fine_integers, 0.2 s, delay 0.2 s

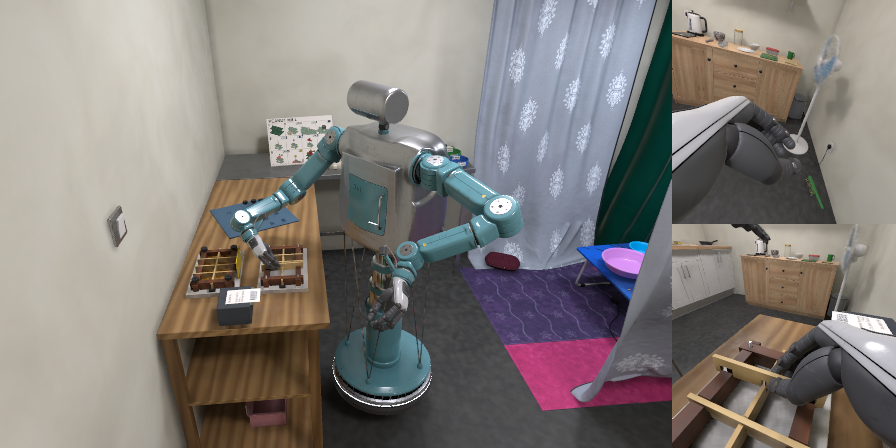R 420 -184 69, -49 39 -78, 57 82 6, 1, tips 15 38 123, 21 55 125, 5 54 125. L 505 423 222, 78 -25 -57, -31 -95 0, 13, tips 15 -33 124, 21 -61 125, 4 -61 125. Base. Camera 1194 1092 1020, -57 -68 -47, -76 65 -1
41955,-18411,6899,-7182,-23962,-3236,104,1539,3834,12337,2084,5462,12515,469,5413,12505,50541,42281,22155,26284,-4121,13729,1310,1492,-3292,12395,2124,-6109,12514,424,-6095,12512,0,0,0

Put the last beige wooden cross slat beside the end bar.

41946,-18419,5891,-7191,-24056,-3225,0,1547,5032,11882,1994,4620,12195,484,4868,12245,50542,42284,22151,26284,-4121,13728,1289,1501,-3269,12399,2121,-6084,12513,423,-6044,12516,-4,1,3
